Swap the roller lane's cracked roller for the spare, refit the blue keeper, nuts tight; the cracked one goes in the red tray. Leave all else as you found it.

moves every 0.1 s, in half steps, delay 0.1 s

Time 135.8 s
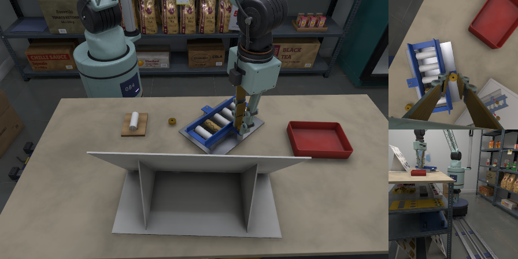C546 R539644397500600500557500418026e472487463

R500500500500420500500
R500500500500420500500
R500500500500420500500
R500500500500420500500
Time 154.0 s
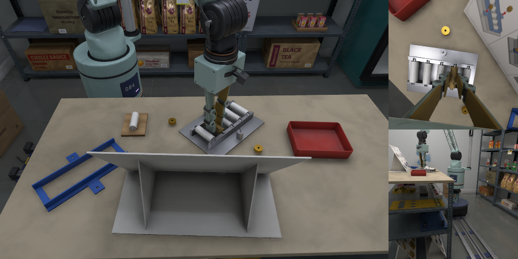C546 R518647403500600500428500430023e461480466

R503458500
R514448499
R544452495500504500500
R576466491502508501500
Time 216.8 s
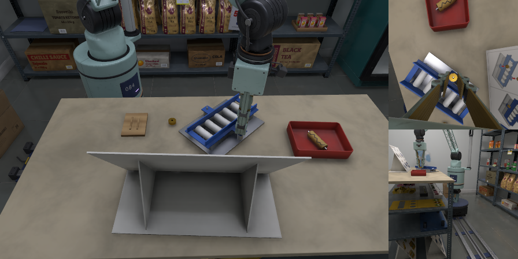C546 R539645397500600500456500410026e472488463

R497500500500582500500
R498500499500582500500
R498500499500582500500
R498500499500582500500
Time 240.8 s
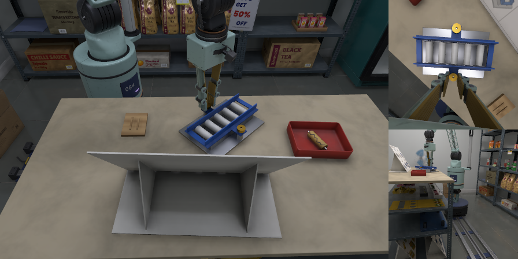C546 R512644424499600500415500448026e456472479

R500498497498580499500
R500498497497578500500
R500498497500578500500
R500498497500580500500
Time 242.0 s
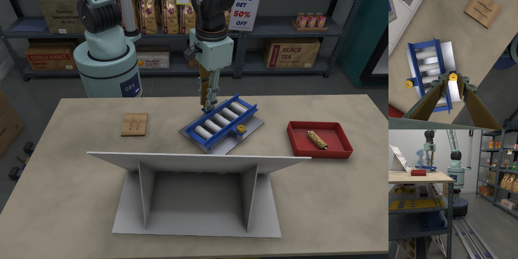C546 R512644424500600500470500595026e456472479

R498498499499578502500
R498498499499580502500
R498498499500580500500
R498498499500574500500
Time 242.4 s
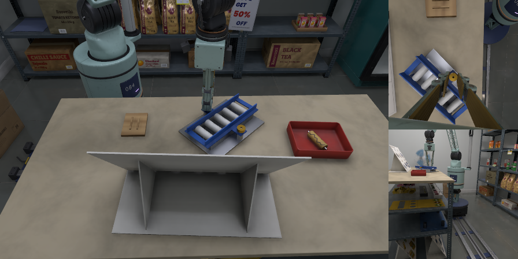C546 R512644424500600501529500596026e456472479

R498498499498546499500
hold
R498498499499502502500
hold
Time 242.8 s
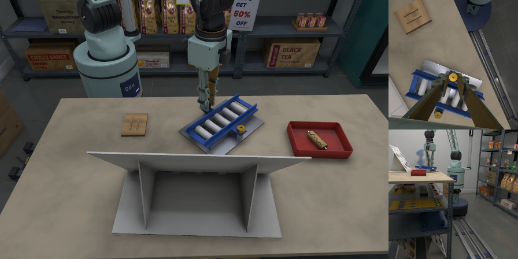C546 R512644424500600500554500584026e456472480

hold
R498500499500494500510
R498500499500484500506
R498500499500458500500
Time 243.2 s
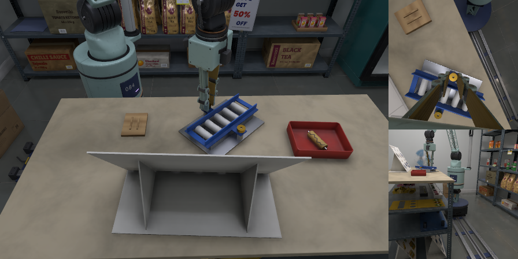C546 R512644424500600500552500585026e456472479

R500500500500430500500
R500500500500418500500
R500500500500418500500
R500500500500418500500
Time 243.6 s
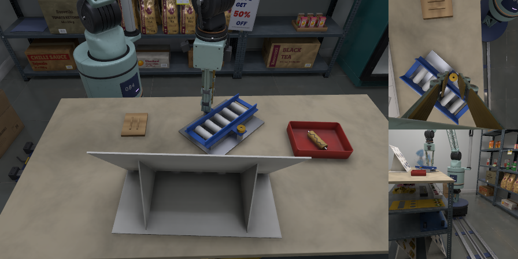C546 R512644424500600500504500600032e456472479

R500500500500418500500
R499500502500418500500
R500500500500418500500
R500500500500420500500
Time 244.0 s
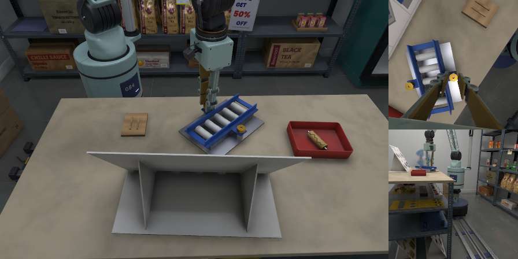C546 R512644424500600500445500584032e456472480

R500500500500420500500
R500500500500418500500
R500500500500418500500
R500500500502418501500
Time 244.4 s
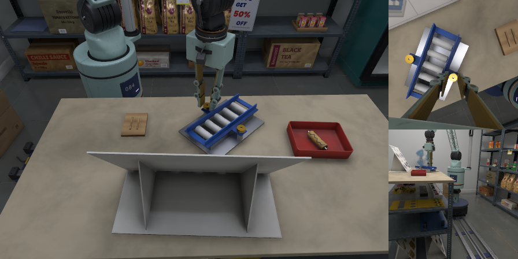C546 R512644424500600500407500537032e456472480

R500500500502418501500
R501500498500418500500
R500500500500420500500
R500500500500420500500
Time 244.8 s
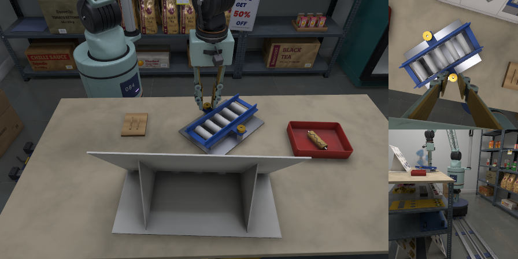C546 R512644424500600500403499476032e456472480

R500500500500418500500
R500500500500418500500
R500500500500418500500
R500500500502418501500
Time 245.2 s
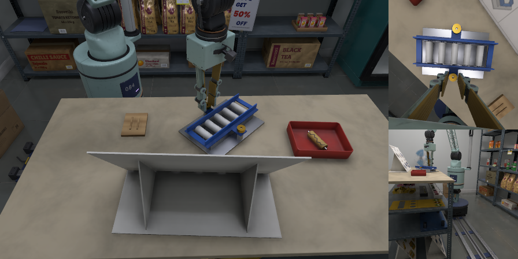C546 R512644424500600500434499424032e456472480

R500500500502418501500
R500500500500418500500
R500500500501418498500
R500500500501420498500
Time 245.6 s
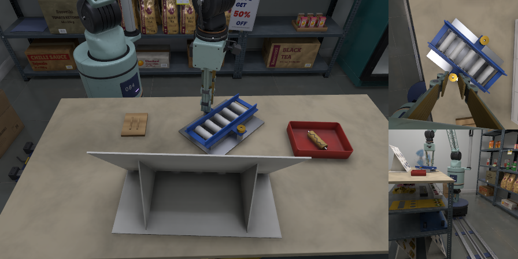C546 R512644424499600500491500400032e456472480

R500500500500420500500
R499500502500418500500
R500500500500418500500
R501500498500418500500
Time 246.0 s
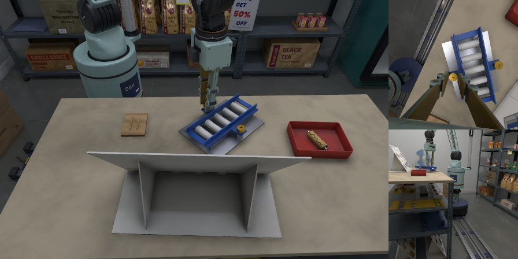C546 R512644424500600500550500414033e456472479

R500498500500420500500
R500500500500420500500
R500500500500418500500
R500500500500418500500
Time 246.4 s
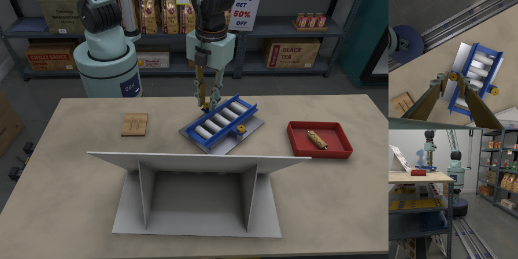C546 R512644424500600500591500458032e456472480

R500500500500418500500
R500500500500418500500
R500500500500418500500
R500500500500420500500
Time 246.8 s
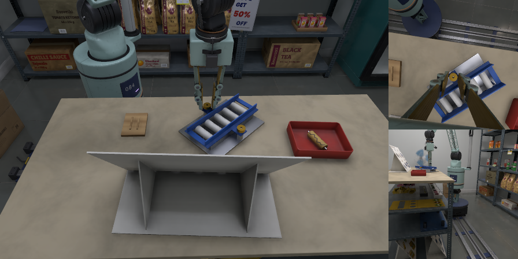C546 R512644424500600500598500519032e456472480

R500500500500430500500
R500500500500460500500
R500500500500488500500
hold
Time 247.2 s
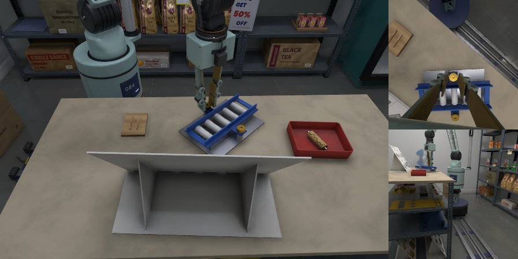C546 R512644424500600500582500557032e456472480

hold
R500500500500506500487
R500500500500516500500
R500500500500542500500
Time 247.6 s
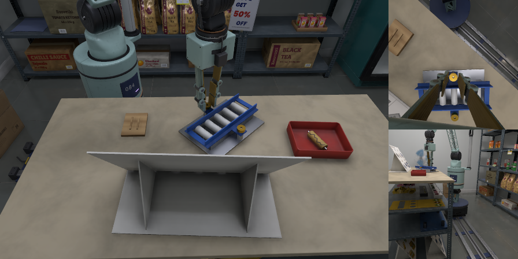C546 R512644424500600500584500554032e456472480

R500500500500568500500
R500500500500580500500
R500500500500582500500
R500500500500582500492
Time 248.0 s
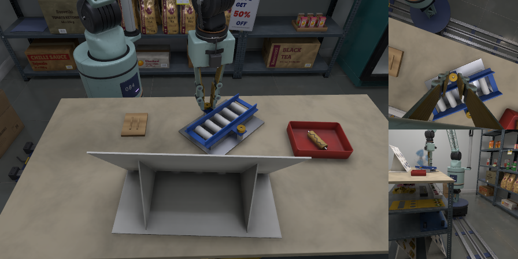C546 R512644424500600500600500507026e456472480

R498500499500582500500
R500500500500582500500
R500500500500582500500
R500500500500582500500
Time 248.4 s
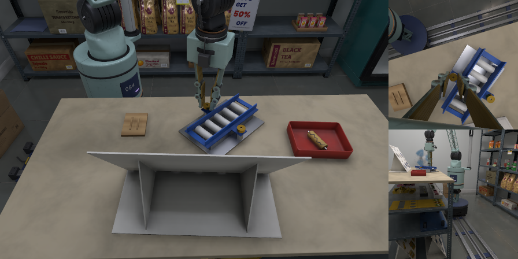C546 R512644424499600500585501448026e456472480

R500500500500582500500
R500500500500582500500
R500500500500582500500
R500500500500582500500
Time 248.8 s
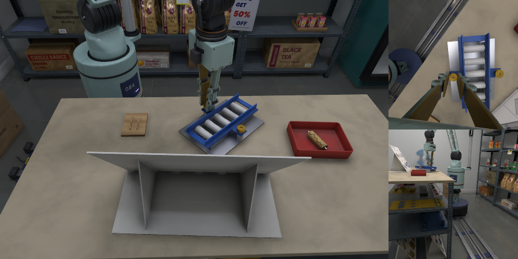C546 R512644424500600500539500408026e456472479

R500500500499582502500
R500500500500582500500
R500500500500582500500
R500500500498582499500
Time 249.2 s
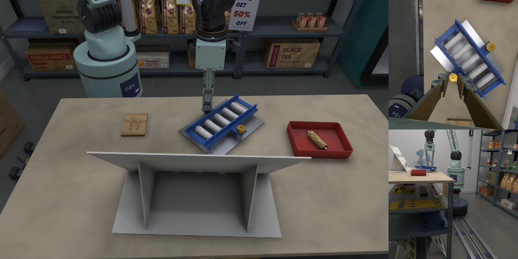C546 R512644424500600501478500402026e456472479

R500500500499580502500
R500500500500580500500
R500500500500582500500
R498500499500582500500
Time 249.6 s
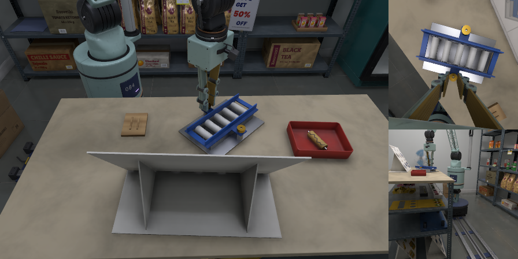C546 R512644424500600500426500433026e456472480

R500500500500582500500
R500498500500582500500
R500498500499582502500
R498498499500582500500
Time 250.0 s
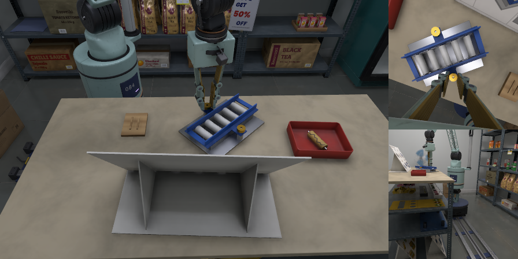C546 R512644424500600500401500488026e456472480

R500498500500582500500
R500498500500580500500
R500498500499580502500
R498498499500582500500
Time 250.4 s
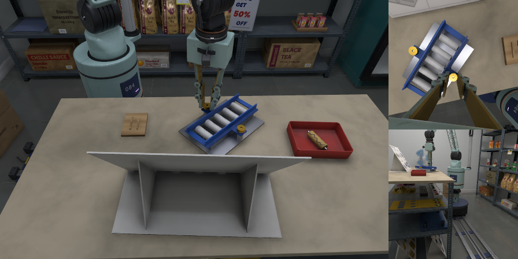C546 R512644424500600500412500548026e456472480

R498498499500582500500
R498498499500582500500
R500498500499582502500
R500498500500582500500
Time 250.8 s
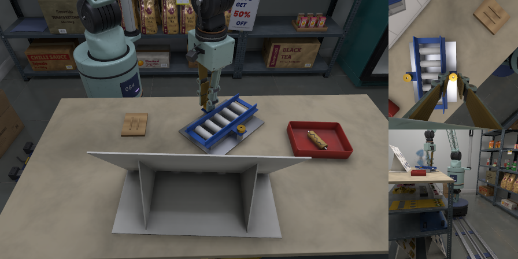C546 R512644424500600500456500590026e456472480

R500498500500582500500
R498498499500582500500
R498498499500582500500
R498498499500582500500
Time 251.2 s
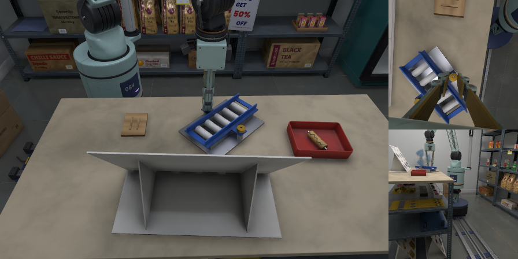C546 R512644424500600500516500599026e456472479

R500498500499570502500
R500498500499540502500
hold
hold
